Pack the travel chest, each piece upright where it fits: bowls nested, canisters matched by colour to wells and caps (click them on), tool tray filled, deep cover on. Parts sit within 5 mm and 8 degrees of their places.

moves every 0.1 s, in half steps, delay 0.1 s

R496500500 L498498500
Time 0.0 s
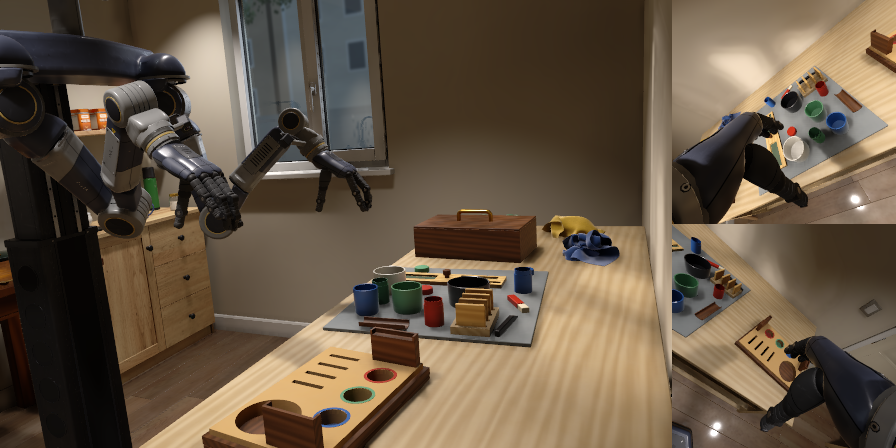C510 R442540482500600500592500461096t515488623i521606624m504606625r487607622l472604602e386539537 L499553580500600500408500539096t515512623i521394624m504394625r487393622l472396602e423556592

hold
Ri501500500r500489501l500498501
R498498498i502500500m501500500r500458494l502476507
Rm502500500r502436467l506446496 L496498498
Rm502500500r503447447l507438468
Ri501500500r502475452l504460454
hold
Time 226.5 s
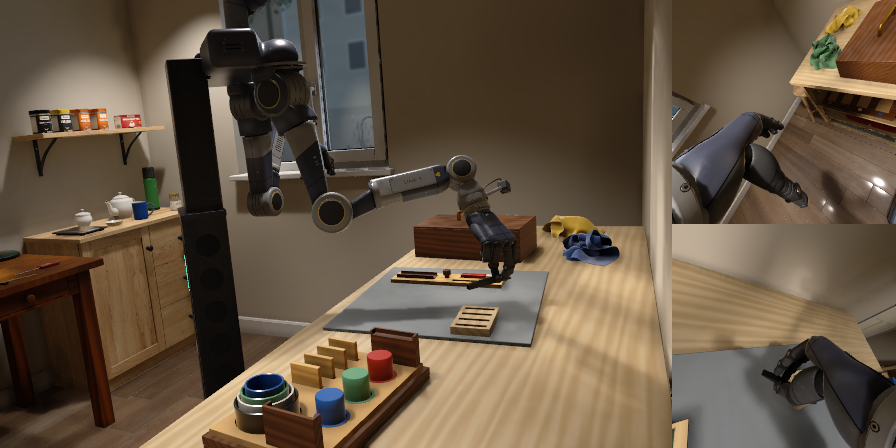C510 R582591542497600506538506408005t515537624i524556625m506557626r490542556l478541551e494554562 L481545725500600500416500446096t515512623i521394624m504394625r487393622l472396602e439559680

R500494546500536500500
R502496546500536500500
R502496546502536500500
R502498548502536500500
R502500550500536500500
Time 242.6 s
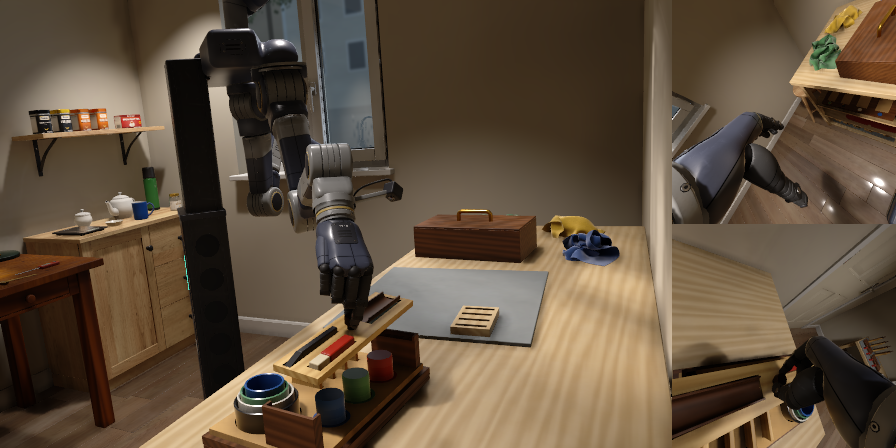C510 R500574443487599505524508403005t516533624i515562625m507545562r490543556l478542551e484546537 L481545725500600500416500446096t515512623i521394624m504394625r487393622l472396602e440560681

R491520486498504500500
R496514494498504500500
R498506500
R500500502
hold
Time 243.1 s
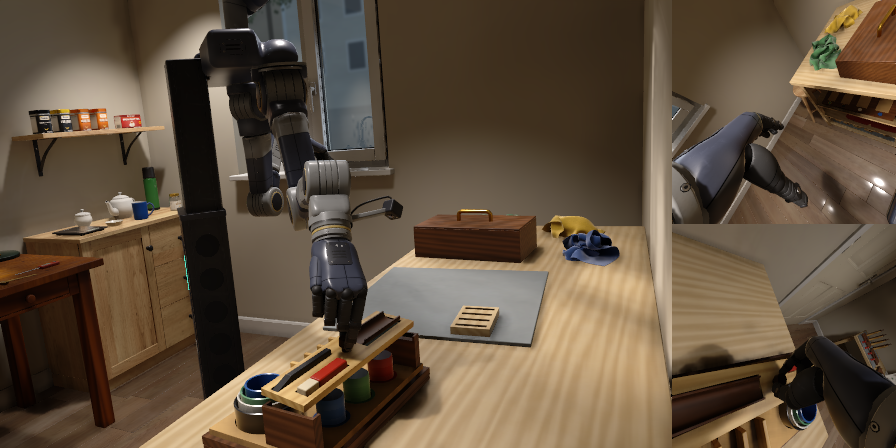C510 R498579439487599505520507402005t516533624i515562625m507545562r490543556l478542551e483545535 L481545725500600500416500446096t515512623i521394624m504394625r487393622l472396602e440560681

hold
R498498502t500516495
hold
hold
R498498504
hold
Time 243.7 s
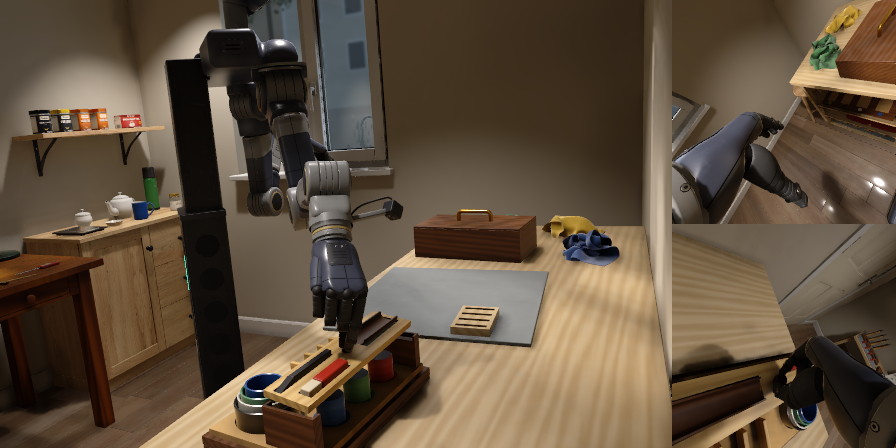C510 R498579439487599505520507402006t515533624i515562625m507545562r490543556l478542551e483545535 L481545725500600500416500446096t515512623i521394624m504394625r487393622l472396602e440560681

hold
R498496502
hold
R498496502500500502500
R498496502500500504500
R500494502500498506500
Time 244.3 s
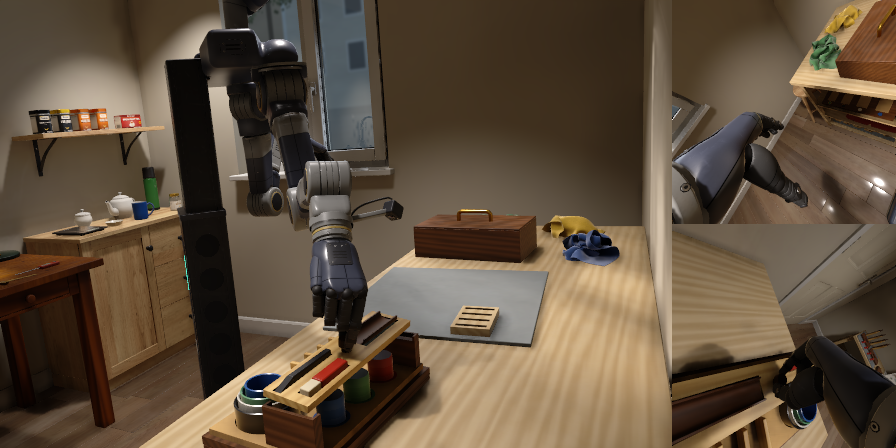C510 R498579439486599505520507402006t515533624i515562625m507545562r490543556l478542551e483545536 L481545725500600500416500446096t515512623i521394624m504394625r487393622l472396602e440560681

R500494502500498506500
R500496502500500506500
R500496502
R498494502498500502500
hold
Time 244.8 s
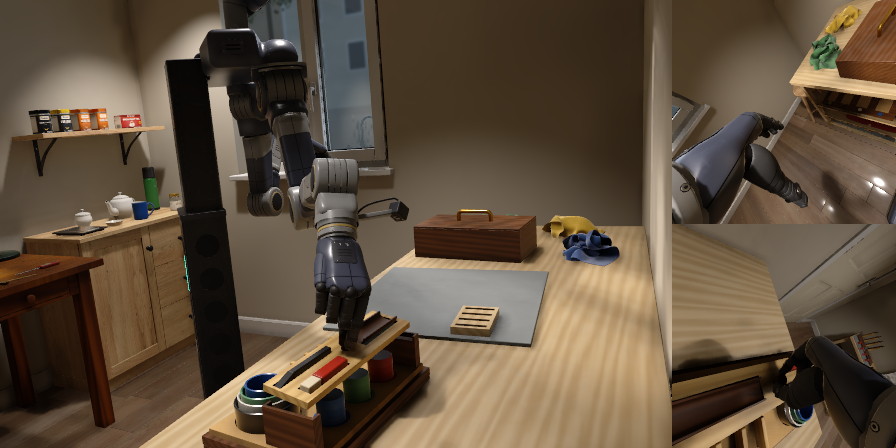C510 R498579439482598504520508402006t515533624i515562625m507545562r490543556l478542551e484545535 L481545725500600500416500446096t515512623i521394624m504394625r487393622l472396602e440560681

hold
R498498500
hold
hold
R498498502
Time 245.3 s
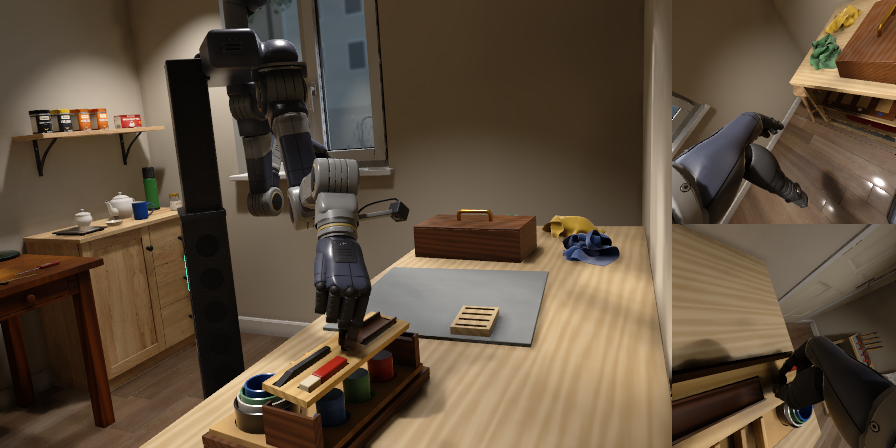C510 R498579439481598504520508402006t515533624i515562625m507545562r490543556l478542551e484545535 L481545725500600500416500446096t515512623i521394624m504394625r487393622l472396602e440560681

R500504502
R500508502
R500508502
R500508500
R500508500
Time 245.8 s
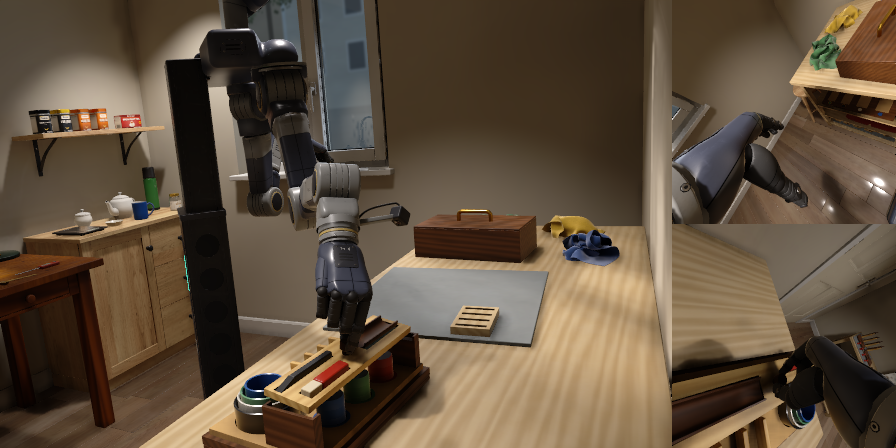C510 R498581439481598504520508402006t515533624i515562625m507545562r490543556l478542551e484545536 L481545725500600500416500446096t515512623i521394624m504394625r487393622l472396602e440560681

R500506498
R504502498498500498500
R504500498496500496500
R500502502494500492500
R494504504493500488500
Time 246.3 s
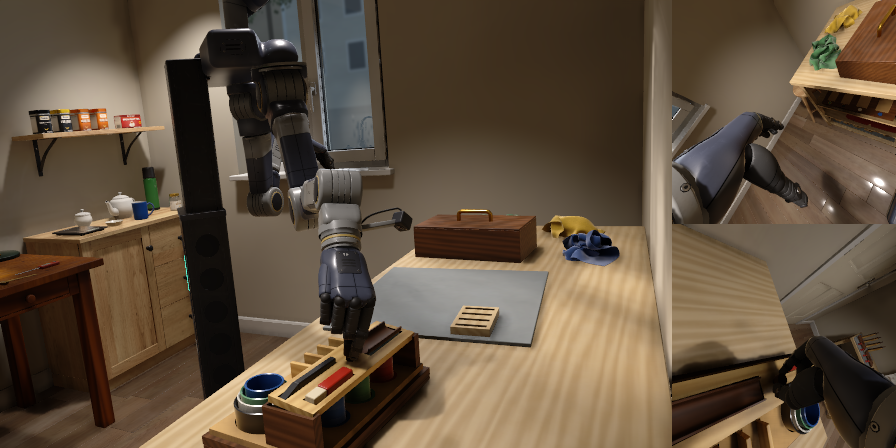C510 R500583438483599502520506402006t515533624i515561625m507545562r490543556l478542551e484545536 L481545725500600500416500446096t515512623i521394624m504394625r487393622l472396602e440560681

R492504506493500488500
R492502504493500490500
R494502504494500494500
R494502504496500496500
hold
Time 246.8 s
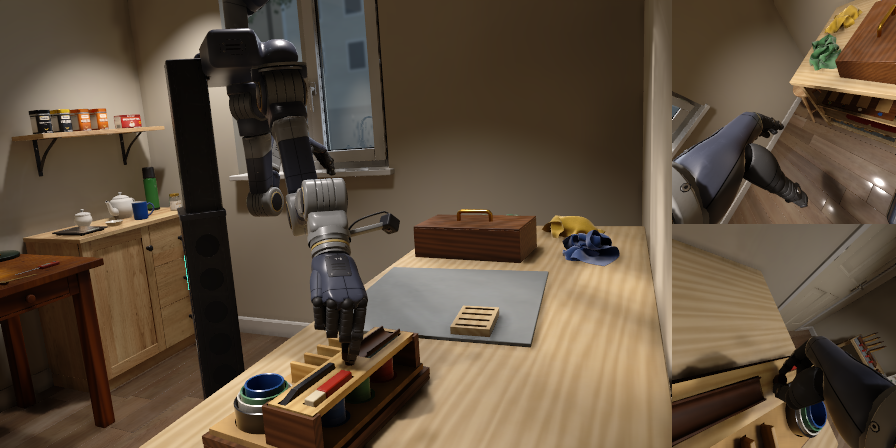C510 R499584439492600496520498402006t515533624i515562625m507545562r490543556l478542551e482548540 L481545725500600500416500446096t515512623i521394624m504394625r487393622l472396602e440560681

hold
R498500502t502514495i502485495
Rt501507498i501493498
Rt500499500i500501500
Rt500498500i500502500
Rt500497500i500503500
Rt500496500i500503500
Rt500493500i500507500m500500502r500499502l500499501
Ri500505500m500498507r500500504l501498505
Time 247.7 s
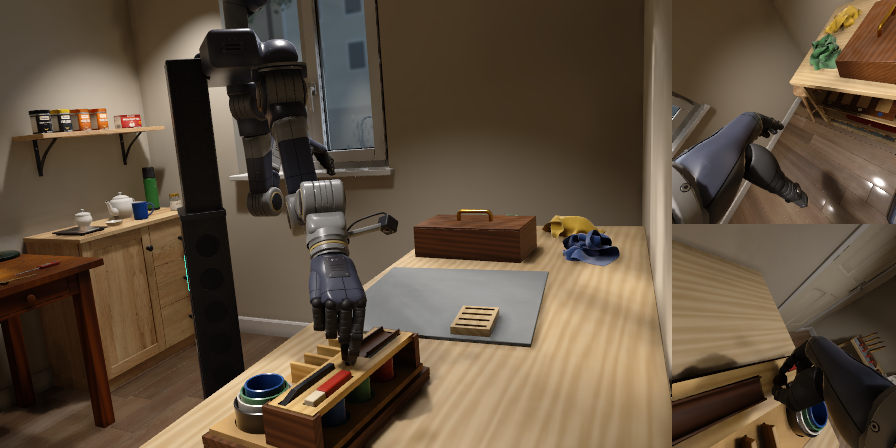C510 R498585439493600496520497402012t515529624i515566626m507545562r490543556l478542551e482549541 L481545725500600500416500446096t515512623i521394624m504394625r487393622l472396602e440560681

Rm500499508r500499504l500498503
Rm500498508r501497504l501498505
Rm499500506r500497504l500500503
R498488502m499500502r500498504
R498474502m500501502r500500502l500500502
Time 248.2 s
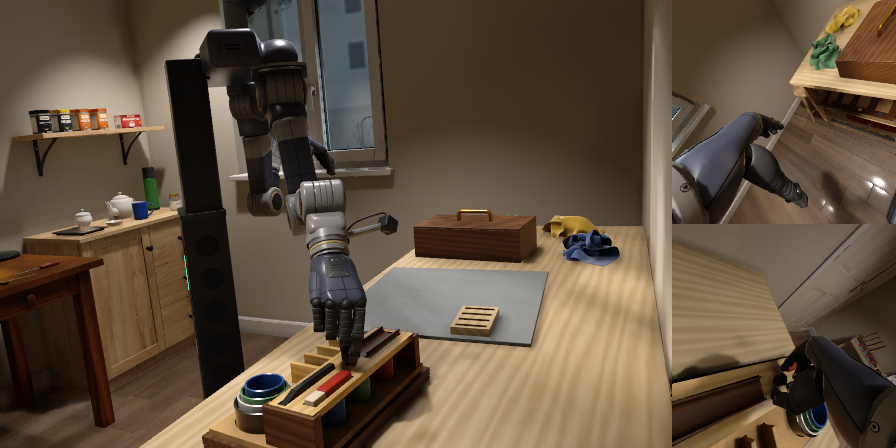C510 R498584439493600496520497402018t515524624i515570626m506543573r490540562l478540557e482549541 L481545725500600500416500446096t515512623i521394624m504394625r487393622l472396602e440560681

R498470500r500500502
R498474502r500500502
R498482502l501500501
Rr500501501
Rl501500501
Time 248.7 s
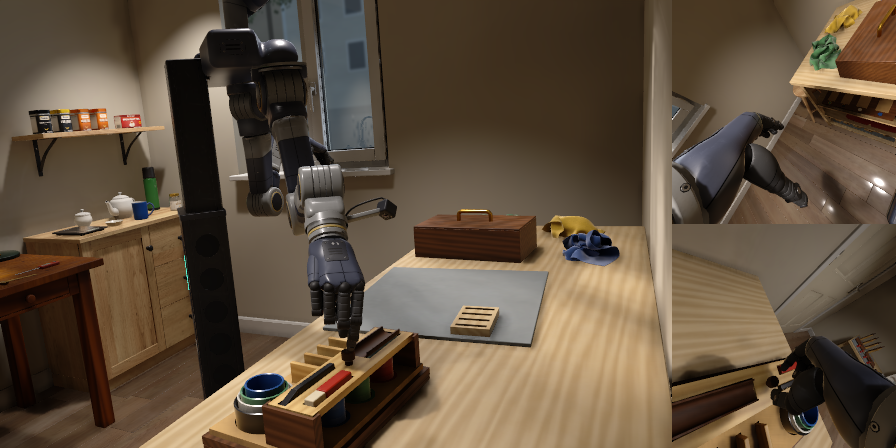C510 R498578439493600496520497402018t515524624i515570626m507544574r490540566l478539559e482548540 L481545725500600500416500446096t515512623i521394624m504394625r487393622l472396602e440560681

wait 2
Rt500498501i500503501m499500502
Rt500489502i501513502m499500514r500498507l500499502
Rt500477501i501521501m498516537r499505532l502496516
Rt501472499i502529498m498548547r497534553l498514542
Rt501474497i503520498m498559536r498556548l493548545
Ri505514497m500548515r499561524l490564527
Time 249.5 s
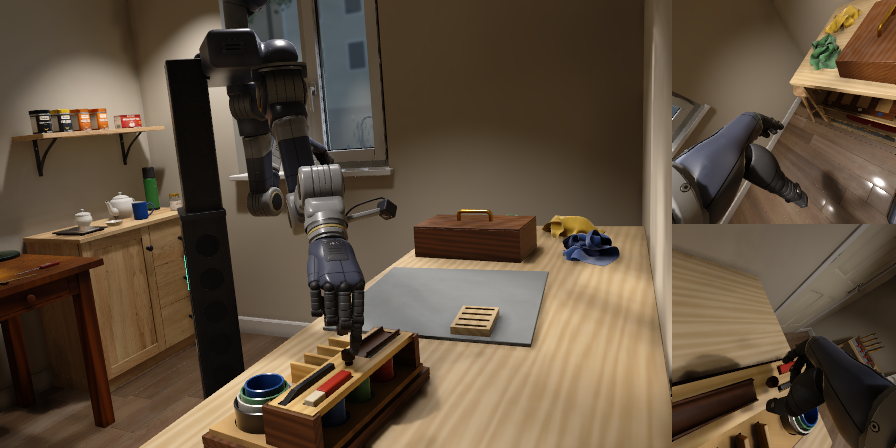C510 R498578439493600496520497402056t515504626i516591627m504557610r489544598l480536578e482548540 L481545725500600500416500446096t515512623i521394624m504394625r487393622l472396602e440560681

Rt500492498m500520501r499532505l495549504
Rm500508499r500516498l499525493
Rr500507499l501510495
hold
Rl500502499
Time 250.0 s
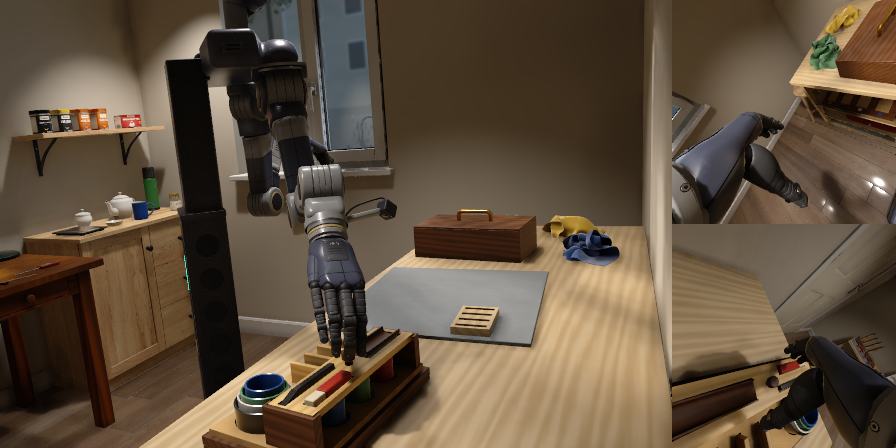C510 R498578439493600496520497402096t515488623i521605624m504605625r488603622l472602603e482548540 L481545725500600500416500446096t515512623i521394624m504394625r487393622l472396602e440560681

hold
R502488506500498500500
R505474514500496500500t500504501i500497501m500497500r500499500l500499501
R512462537500492500500t500516501i500486501m500489500r500490500l500493504
R523458561500490500500t500517501i500484501m500487500r500489500l500491504
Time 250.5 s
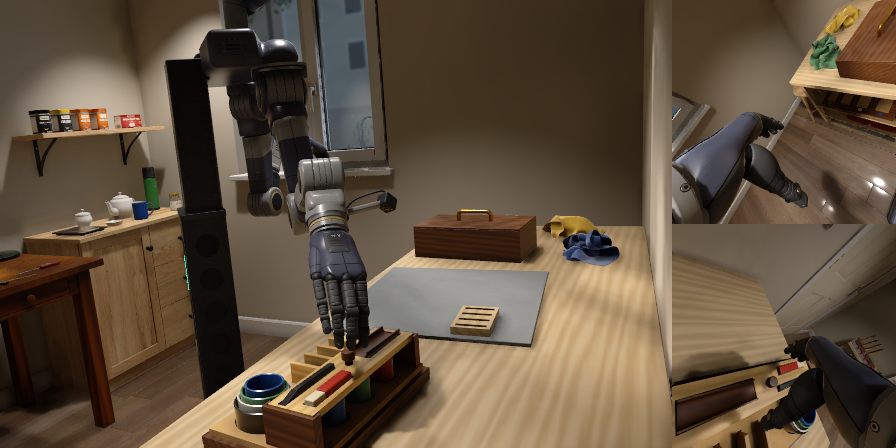C510 R500575441493600495523497403096t515490623i521604625m504605625r488606622l472604602e482548540 L481545725500600500416500446096t515512623i521394624m504394625r487393622l472396602e440560681

R530460580502486498500t500515500m500487500r500489499l500491504
R536464590502482498500t500513500i500489499m500487500r500489500l501492503
R537468596502480500500t500514500i500488500m500488500r500489500l500490503
R539474598502478500500t500513500i500487500m500488500r500488500l500483502
R537478598502476498500t500505500i500494500m500488500r500489500l500485501
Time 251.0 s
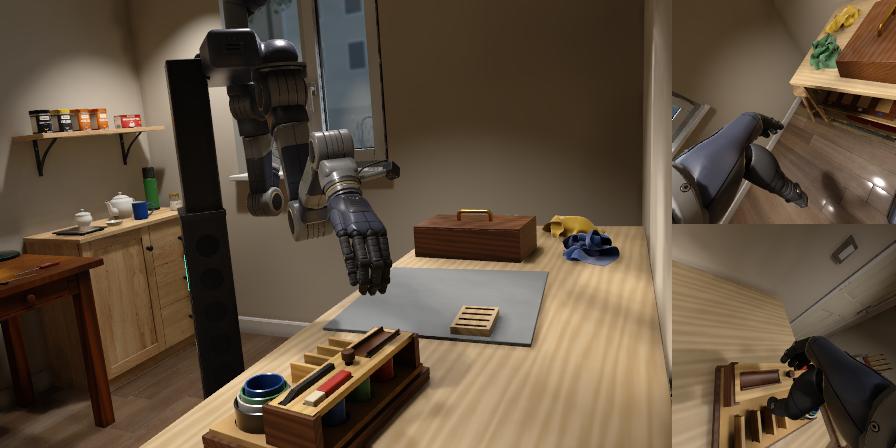C510 R509565464494600494538497407053t515514624i521581625m504584625r488587622l472588609e482554552 L481545725500600500416500446096t515512623i521394624m504394625r487393622l472396602e440560681

R537478598502476498500t500502500i500495500m500495500r500489500l500495500
R539480598502474500500t500501500i500497500m500495500r500495500l500497500
R541482598504472500500t500502500i500497500r500496500
R539484598504472498500t500501500i500499500m500499500
R539486598502470498500t500499500l501500500
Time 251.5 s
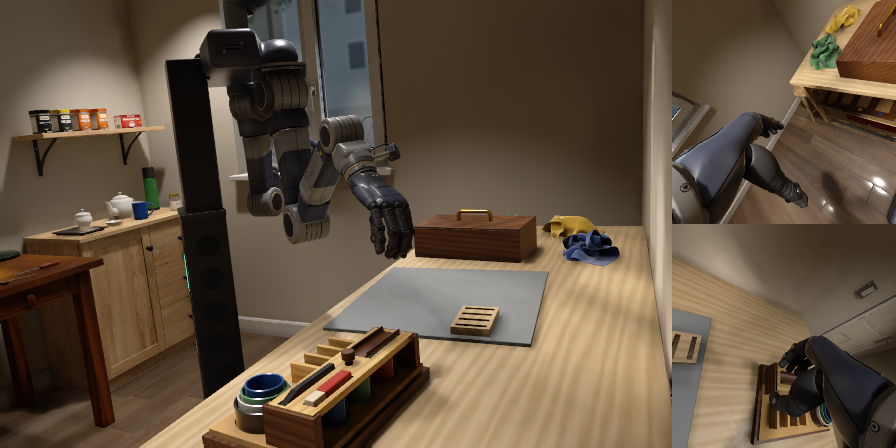C510 R521560491496600494559498419040t515519624i521574625m504574625r488575622l472576609e478558565 L481545725500600500416500446096t515512623i521394624m504394625r487393622l472396602e440560681

R539488598502468500500t500502500i500498500m500499500l501500500
R539488598502468500500t500509499i500495500m500497500
R539488596502468498500t501516497i500492499m500495499
R537488596504468498500t500499500i500501500m500500501
R537490598504466500500m500502500
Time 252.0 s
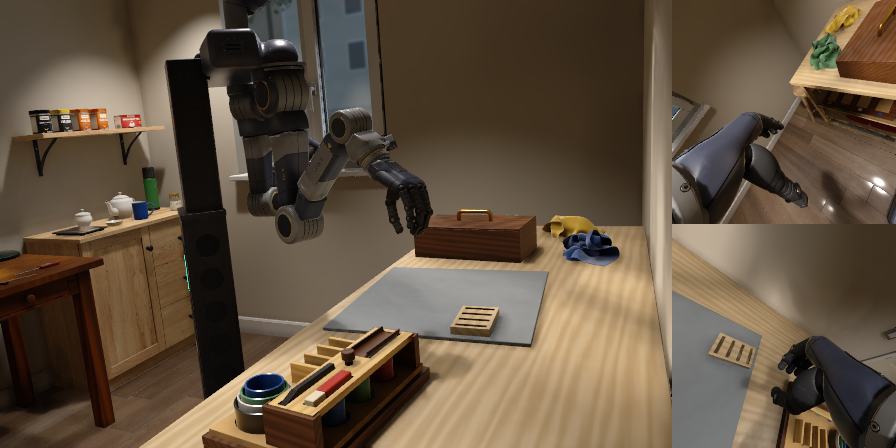C510 R533556519498600494581498441025t516529623i521568625m504571625r488574622l473576609e474559574 L481545725500600500416500446096t515512623i521394624m504394625r487393622l472396602e440560681

R539490598502466500500
R539490596502466500500m500501500
R539492596502464500500
R539492596502464498500
R539492596504466498500
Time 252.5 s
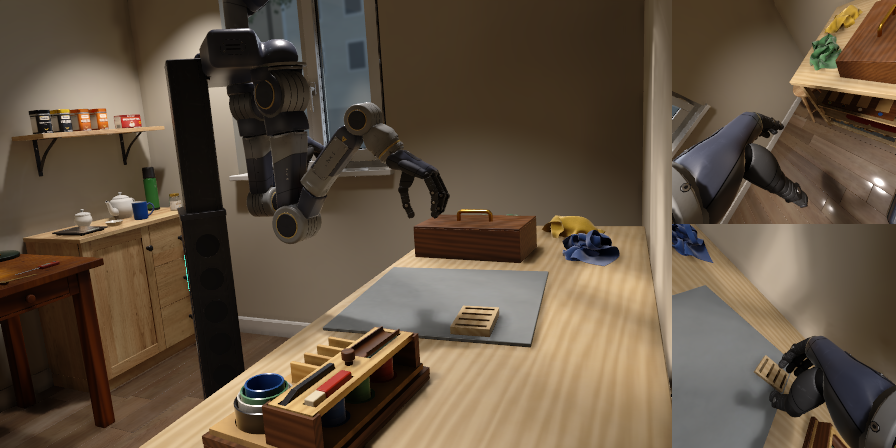C510 R544554546500600495596499471038t515520624i521573625m504573625r488574622l473576609e472560575 L481545725500600500416500446096t515512623i521394624m504394625r487393622l472396602e440560681

R539494596504466500500e515498481
R537496596502464500500e521498477
R537496594502466500500
R539496596502466500500
R539496596502466500500
